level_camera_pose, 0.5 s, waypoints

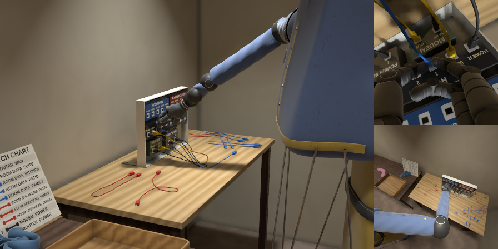R -138 570 2309, -68 68 27, -65 -40 -64, 0, tips 0 -27 173, 15 0 171, -15 -25 119. Base. Camera 1573, 0 23 97, 100 0 0
R465642827432568527435460436000t500500500i500500500m500500500 B500500500

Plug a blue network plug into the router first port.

R463643828431568527435459436000t500515496i500481488
